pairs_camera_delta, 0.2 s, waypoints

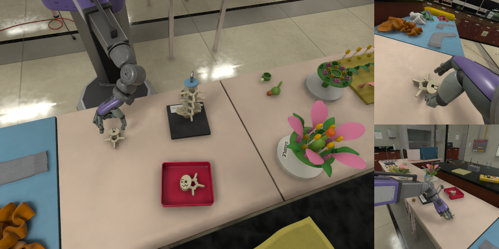R -287 13 813, 2 81 58, -99 11 -12, 63, tips 15 9 122, 24 86 123, 7 87 123, -8 31 78, -18 32 70. Base. Camera 1551, 6 -51 -86

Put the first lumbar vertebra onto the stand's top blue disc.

position x=+0 y=+4 z=+8 grip=+1 thumb thumb_x=+0 thumb_y=-1 thumb_z=+0 index index_x=+1 index_y=+0 index_z=+0 middle middle_x=+0 middle_y=+0 middle_z=+1 ring ring_x=+0 ring_y=+0 ring_z=-1 little little_x=+0 little_y=+0 little_z=+0 | base forward=+1 left=+0 turn_left=+0.0
